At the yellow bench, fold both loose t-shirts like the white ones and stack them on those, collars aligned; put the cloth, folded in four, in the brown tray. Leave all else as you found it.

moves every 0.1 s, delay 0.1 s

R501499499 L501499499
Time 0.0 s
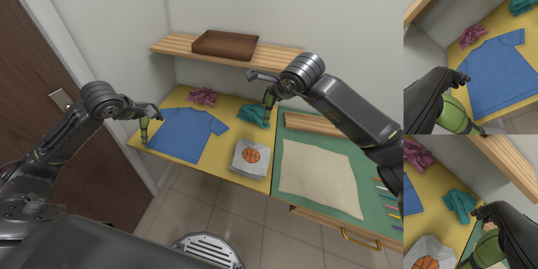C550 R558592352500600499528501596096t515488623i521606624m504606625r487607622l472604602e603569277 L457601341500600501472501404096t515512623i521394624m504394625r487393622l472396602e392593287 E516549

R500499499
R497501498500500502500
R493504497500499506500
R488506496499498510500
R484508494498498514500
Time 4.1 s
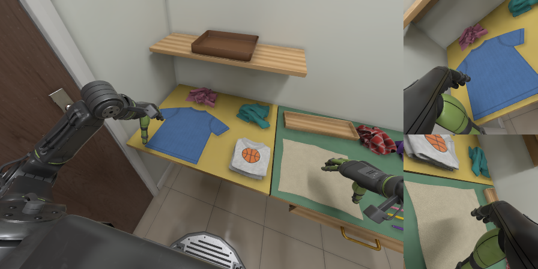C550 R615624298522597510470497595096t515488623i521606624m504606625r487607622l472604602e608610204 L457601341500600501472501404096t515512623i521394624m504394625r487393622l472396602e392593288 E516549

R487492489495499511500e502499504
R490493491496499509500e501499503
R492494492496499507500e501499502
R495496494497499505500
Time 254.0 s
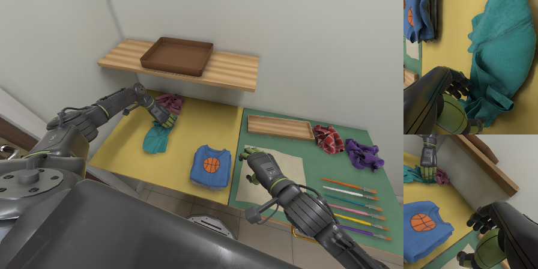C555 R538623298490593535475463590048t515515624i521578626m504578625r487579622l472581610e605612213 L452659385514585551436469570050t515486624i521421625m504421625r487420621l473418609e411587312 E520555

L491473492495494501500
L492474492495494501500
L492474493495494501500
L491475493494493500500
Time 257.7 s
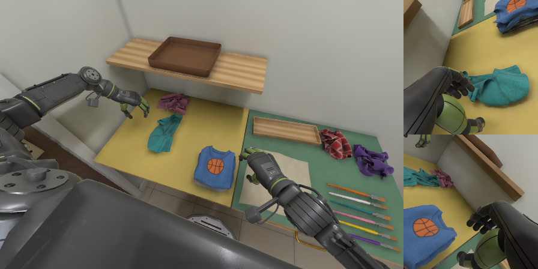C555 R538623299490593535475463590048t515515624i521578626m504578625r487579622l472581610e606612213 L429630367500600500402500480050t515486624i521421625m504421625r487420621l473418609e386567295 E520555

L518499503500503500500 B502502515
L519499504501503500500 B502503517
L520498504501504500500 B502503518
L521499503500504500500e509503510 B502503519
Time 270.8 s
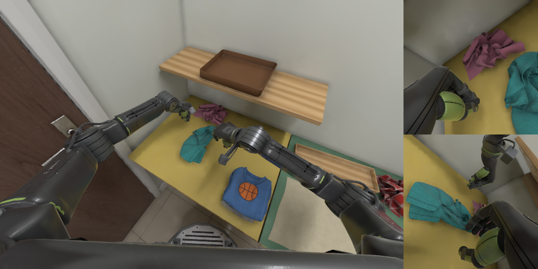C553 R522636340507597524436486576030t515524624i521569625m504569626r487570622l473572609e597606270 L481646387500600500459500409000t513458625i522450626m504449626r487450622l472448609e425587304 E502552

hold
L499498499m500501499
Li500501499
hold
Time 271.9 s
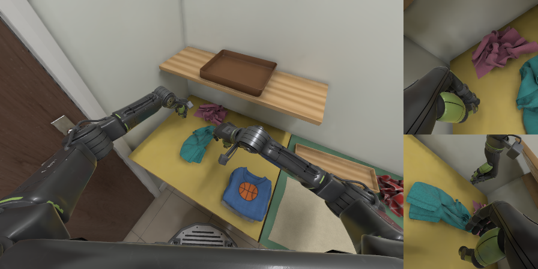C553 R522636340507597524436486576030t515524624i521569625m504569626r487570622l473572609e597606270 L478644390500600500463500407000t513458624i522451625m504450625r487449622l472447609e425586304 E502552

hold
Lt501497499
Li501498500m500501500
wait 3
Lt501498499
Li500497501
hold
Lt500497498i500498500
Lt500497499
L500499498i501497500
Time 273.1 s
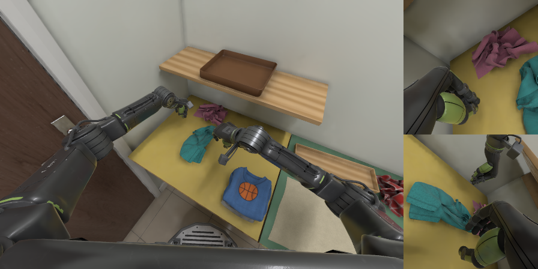C553 R522636340507597524436486576030t515524624i521569625m504569626r487570622l473572609e597606270 L478644390500600500463500407000t513458623i522450625m504450625r487449622l472447609e425586304 E502552

L502501496501506500500t500502500i502492501m500496500r500495500l500496501
L504504493502513499500t500512501i502485502m500486502r500493500l499490501
L505506492502515498500t500518500i502481501m500483500r500481501l500487501
L505506492501515498500t501516500i500484500r500486500l501486500
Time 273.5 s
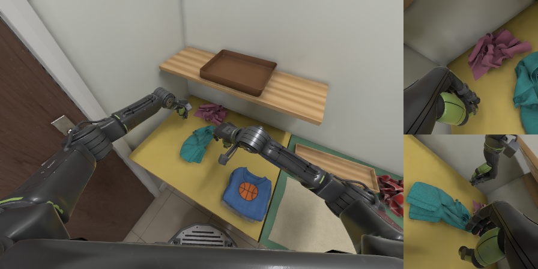C553 R522636340507597524436486576030t515524624i521569625m504569626r487570622l473572609e597606270 L479645388501600501454501411000t513461623i523446627m504446626r487446622l472443610e424587304 E502552

L505506492501515498500t501509500i499489499m500493499l502492499
L505506492502516498500t501503500i498496499r500497499l501495499
L505506491502516498500
L505506491502515498500t501499500
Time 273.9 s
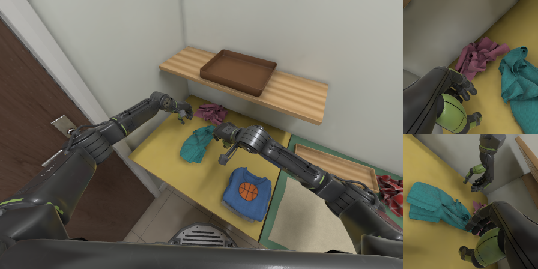C553 R522636340507597524436486576030t515524624i521569625m504569626r487570622l473572609e597606270 L481648386504600503434505425030t514477624i523430626m504432625r487432622l473430609e424589302 E502552

L505506492502515498500i499501500
L505505492501516498500
L505506491501516498500t501499501i499501500
L505506492502516498500i500501500
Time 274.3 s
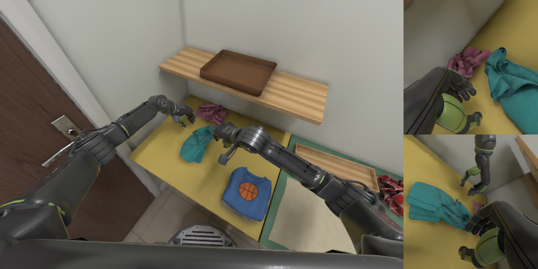C553 R522636340507597524436486576030t515524624i521569625m504569626r487570622l473572609e597606270 L484651382508600503419508442029t515476624i521431626m504432625r487431621l473429609e427591302 E502552

L505506492502515499500
L505506492501515499500t500499500
L505506492501516498500
L505505493502515498500
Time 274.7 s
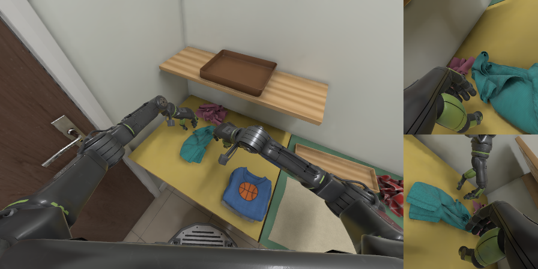C553 R522636340507597524436486576030t515524624i521569625m504569626r487570622l473572609e597606270 L486655379511599503408511463028t515475625i521432626m504432625r487431621l473429609e433592303 E502552

L504508494502509499500
L502511496
L500512497
L500511497
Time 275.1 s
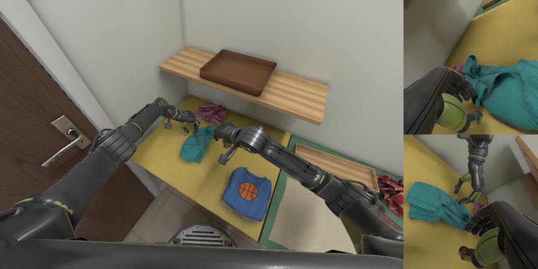C553 R522636340507597524436486576030t515524624i521569625m504569626r487570622l473572609e597606270 L488659377514599503404514477028t515475624i521432626m504432625r487431621l473429609e440591304 E502552

L500508497
L501504497e527487508
L500501497e522488507
Le508496503
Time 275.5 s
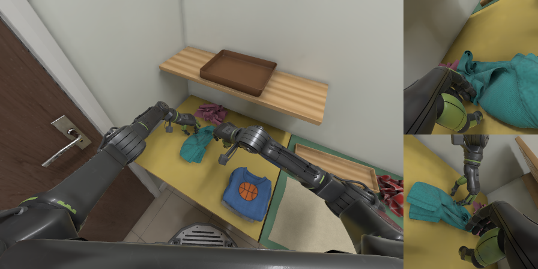C553 R522636340507597524436486576030t515524624i521569625m504569626r487570622l473572609e597606270 L488663377514599503404514477028t515475624i521432626m504432625r487431621l473429609e449588306 E502552

L498499497500500501500
hold
hold
hold
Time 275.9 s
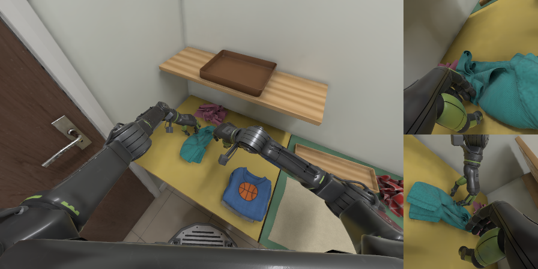C553 R522636340507597524436486576030t515524624i521569625m504569626r487570622l473572609e597607270 L488664377513599503404514477028t515475624i521432626m504432625r487431621l473429609e452587306 E502552

hold
Li500500499
Le505497503
Le507496503
Le504500501
Re501500503 L500499498500500500500i500500501e501502501
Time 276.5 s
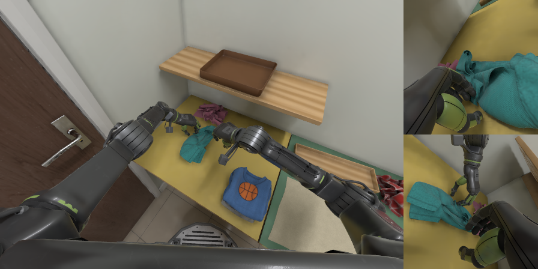C553 R522636340507597524436486576030t515524624i521569625m504569626r487570622l473572609e597606270 L488663377513599503404514477028t515475624i521432625m504432625r487431621l473429609e453585307 E502552

L499499498e499502501
Le499502500
hold
hold
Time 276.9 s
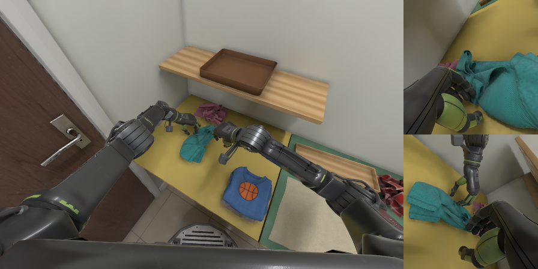C553 R522635340507597524436486576030t515524624i521569625m504569626r487570622l473572609e597606271 L488663377513599503404514477028t515475624i521432626m504432625r487431621l473429609e454585307 E502552

hold
L500500497
L500502497e488510497
L500502496e487511496
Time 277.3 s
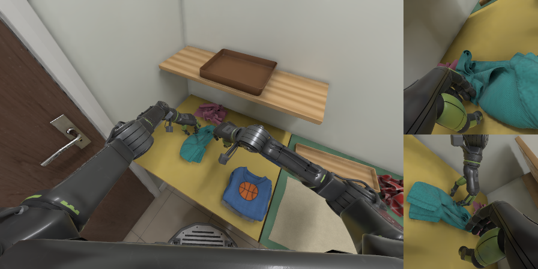C553 R522635340507597524436486576030t515524624i521569625m504569626r487570622l473572609e597606271 L488663377513599503404514477028t515475624i521432626m504432625r487431621l473429609e453585307 E502552

L500502495e492507497
L500500496i499500499e498503499
Le500501500
hold
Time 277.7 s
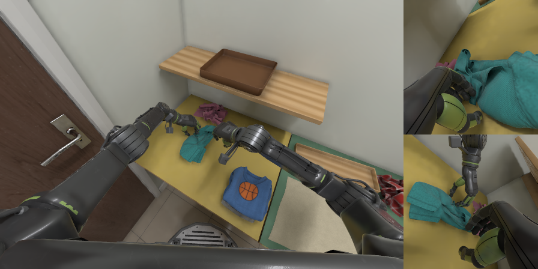C553 R522635340507597524436486576030t515524624i521569625m504569626r487570622l473572609e598606271 L488664377514599503404514477028t515475624i521432625m504432625r487431621l473429609e449589306 E502552

Li500499500
hold
hold
Li501500501
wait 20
Li500500499
hold
hold
L499500497
L499501496i500500501
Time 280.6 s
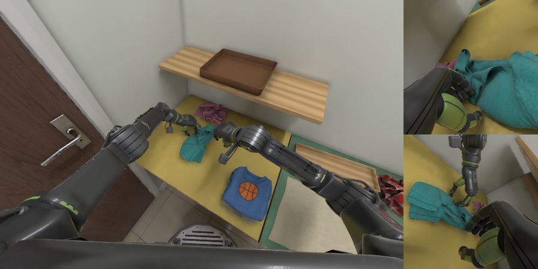C553 R522635340507597524436486576030t515524624i521569625m504569626r487570622l473572609e597606271 L488664377513599503404514477028t515475624i521432625m504432625r487431621l473429609e449589306 E502552

hold
hold
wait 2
Lt500495500i500505500m500505500r500505500l500505500
hold
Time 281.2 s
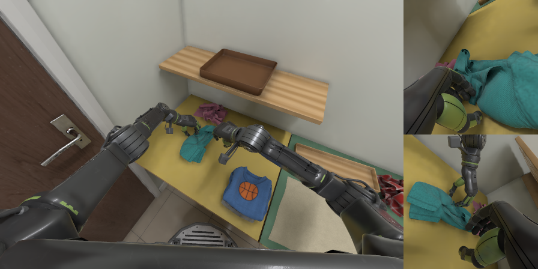C553 R522635340507597524436486576030t515524624i521569625m504569626r487570622l473572609e597606271 L488665377514599503404514477028t515475624i521432625m504432625r487431621l473429609e449589306 E502552

Lt500495500i500506500m500505500r500505500e507497502
L498500497t500496500i500506500m500505500r500505500l500504500
Lt500496500i500507500m500505500r500505500l500504500
Lt500496500i500507499m500505500r500505500l500504500
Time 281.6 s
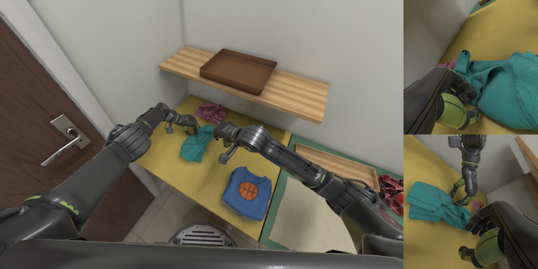C553 R522635340507597524436486576030t515524624i521569625m504569626r487570622l473572609e597606271 L488664377514599503404514477016t515468624i521436626m504439625r487438622l473435609e451588306 E502552

Lt500495500i500508499m500505500r500505500l500504500
Lt500495500i500508499m500505500r500505500l500504500
Lt500495500m500505500r500505500l500504500
Lt500495500i500506500m500505500r500505500l500504500
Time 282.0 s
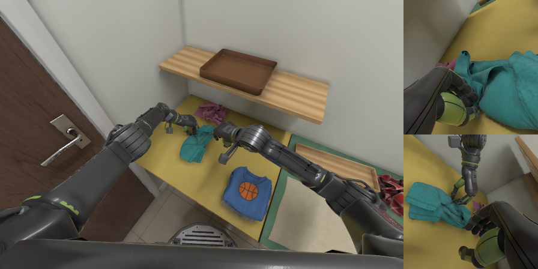C553 R522635340507597524436486576030t515524624i521569625m504569626r487570622l473572609e597606271 L488664377514599503404514477003t516463625i521444626m504445625r487444622l472441609e451588306 E502552

Lt499495500i500505500m500505500r500505500l500504500
Lt499495500i500506499m500505500r500505500l500505500
Lt500494500i500507498m500505500r500505500l500505500
Lt500494499l500505500
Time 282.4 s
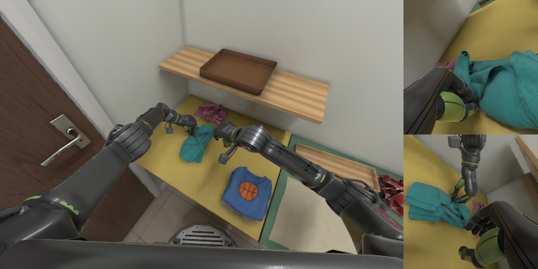C553 R522635340507597524436486576030t515524624i521569625m504569626r487570622l473572609e597606271 L488665377514599503404514477000t515459625i521449626m504451626r487450622l472446609e451588306 E502552

Lt501494498i500504499m500502499l500504500
Lt501486495i499509496m500505497
Lt502479492i498512495m501506496
Lt503478492m501506497
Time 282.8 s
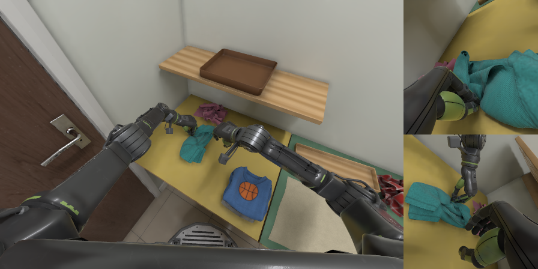C553 R522635340507597524436486576030t515524624i521569625m504569626r487570622l473572609e597606271 L488665376513599503404514477000t514458625i521452625m503452626r487453622l472450609e451588306 E502552

Lm501506497
hold
hold
Le495504499
Le490507497
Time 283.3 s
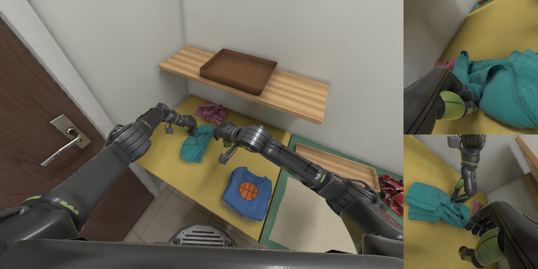C553 R522635340507597524436486576030t515524624i521569625m504569626r487570622l473572609e597606271 L488665376513599503404514477000t512457625i520452625m504452626r487453622l472451609e451588306 E502552

L499498497
hold
L499499497
hold
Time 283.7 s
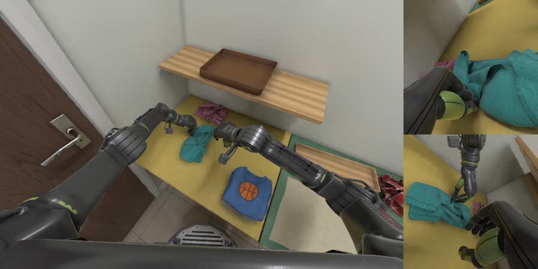C553 R522635340507597524436486576030t515524624i521569625m504569626r487570622l473572609e598606271 L488665376513599503404514477000t512457625i520452625m504452626r487453622l472451609e448590305 E502552

hold
hold
hold
L499498498
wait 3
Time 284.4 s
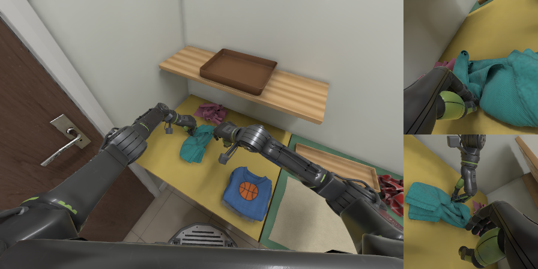C553 R522635340507597524436486576030t515524624i521569625m504569626r487570622l473572609e597606271 L488665376513599503404514477000t512457625i520452625m504452626r487453622l472451609e448590305 E502552

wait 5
L499494500500496501500
L499490500499493502500
L498488498499492502500
L499486500499490502500
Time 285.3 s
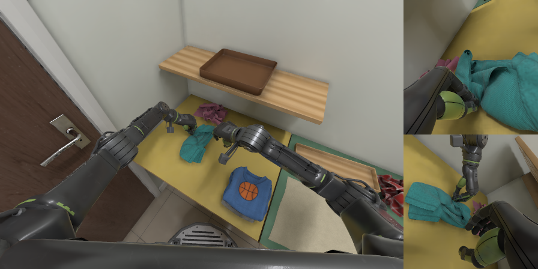C553 R522635340507597524436486576030t515524624i521569625m504569626r487570622l473572609e597606271 L487663377511599503405511470000t512457625i520452625m504452626r487453622l472451609e441593303 E502552

L499486501499489502500
L499485501499489503500e481495499
L499487500499490502500e485494501
L500492500500494501500t503498499i501499500m500498499r500496500l500499500
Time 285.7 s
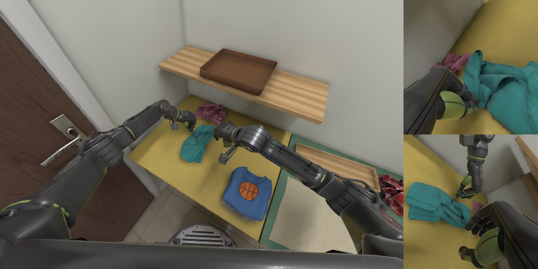C553 R522635340507597524436486576030t515524624i521569625m504569626r487570622l473572609e597606271 L487657377506600503411507455000t512457625i520452625m504452626r487453622l472451609e430594301 E502552

Lt503499499i501498500l501496500
hold
Lt502496499
Li500499500
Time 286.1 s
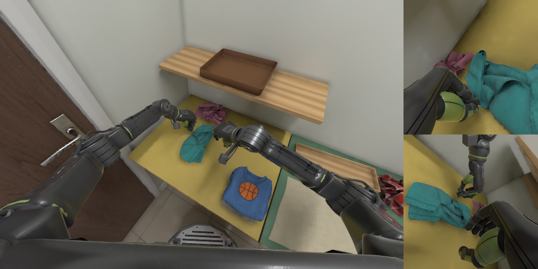C553 R522635340507597524436486576030t515524624i521569625m504569626r487570622l473572609e598606271 L487656378506600503412506452000t513460625i521452625m504450625r487449622l473447609e428593301 E502552

Lt502495499
Lt502496499i501498500
Lt502497499
hold
Lt502498499
hold
Lt501497499
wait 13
Li500497501
hold
hold
Lt501496499i501499500
hold
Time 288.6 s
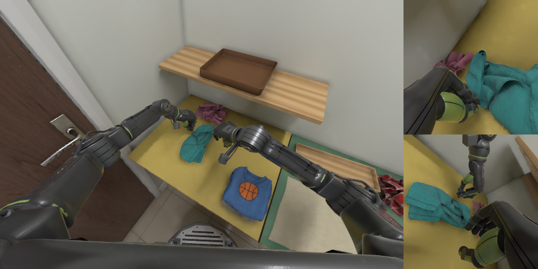C553 R522635340507597524436486576030t515524624i521569625m504569626r487570622l473572609e598606271 L487656378506600503412507452000t513459625i521450625m504450625r487449622l473447609e428593301 E502552

Li500499500
Lt501497499i500498500
hold
hold
hold
hold
hold
hold
Lt501497499
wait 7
Li501497500
L499498499
R500498499e500502502 Le500502501
Re500505504 L500498499e498505501
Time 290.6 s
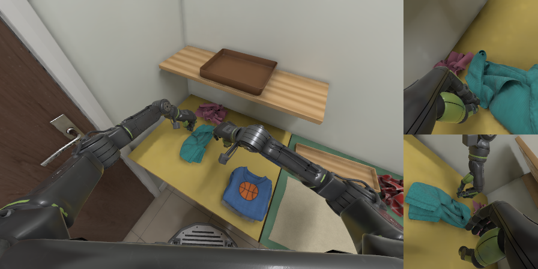C553 R522635340507597524436486576030t515524624i521569625m504569626r487570622l473572609e598606271 L487656378506600503412507452000t513459624i522452625m504450625r487449622l473447609e428593301 E502552

Re500508505 Le496507502
Re500510507 L500497499e495509502
Re500511508 Le494510502
Re499512508 Le494511503
